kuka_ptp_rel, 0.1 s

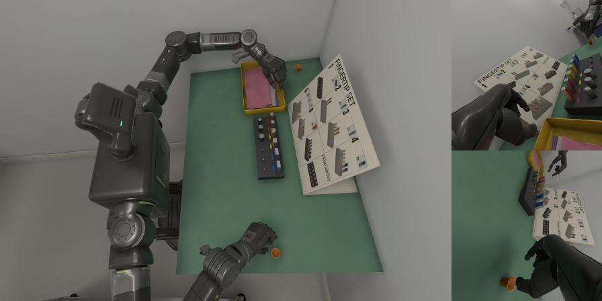R joints 95 88 -85 137 72 -48 -19, 421 -274 73, 49 -22 -85, 42 91 0, 22, tips 15 21 124, 15 73 125, 6 43 74, -10 40 66, -22 39 59. L joints 98 70 -91 82 150 -49 -69, 569 318 115, 28 -42 -87, -48 72 -50, 14, tips 15 -26 124, 15 -68 126, 6 -43 74, -10 -40 66, -21 -39 60. Torso joints 201. Base. Camera 394 -324 846, -9 46 -89, 99 -9 -14

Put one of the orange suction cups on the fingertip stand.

R: PTP_REL {A1 -0.41, A2 0.72, A3 -0.21, A4 -0.71, A5 1.08, A6 0.94, A7 -2.13}
L: GRIP(14.6)
